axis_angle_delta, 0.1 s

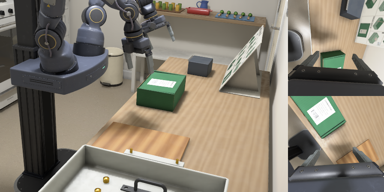R 438 -182 196, 20 11 -97, 86 -49 13, 110. L 418 212 198, 47 0 -88, 88 0 47, 110. Base. Camera 823 -1417 644, -26 88 -40, 95 31 6

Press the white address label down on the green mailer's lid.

right position: -0.2 -0.8 0.2; rotation: 0.07 -0.29 -0.95 1.5
left position: 0.0 0.0 0.0; gripper: 11.0
base: 0.0 0.0 0.0
